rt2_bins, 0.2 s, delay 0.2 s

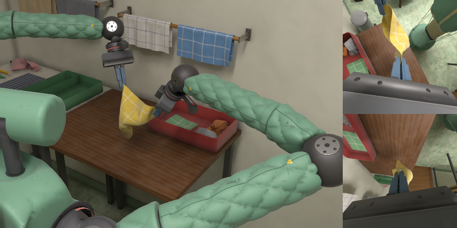R 613 -11 252, 11 58 -80, -94 -21 -27, 2. L 643 169 297, -25 -39 -89, -78 62 -6, 2. Camera -357 -710 903, 73 48 -48, 56 -83 2

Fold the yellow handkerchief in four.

0 129 124 141 115 131 122 248 128 127 117 116 140 146 248
